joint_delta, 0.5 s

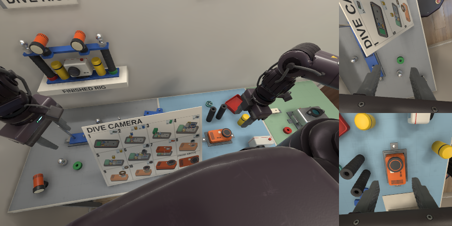R joints 87 110 -100 123 -75 1 29, 277 -434 182, 4 13 -99, -96 29 0, 54. L joints 131 42 -123 121 -72 24 -146, 414 176 316, 0 0 -100, -76 65 0, 49. Torso joints 872. Base. Camera 117 -32 717, 49 -23 -84, -43 -90 0

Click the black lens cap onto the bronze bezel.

done
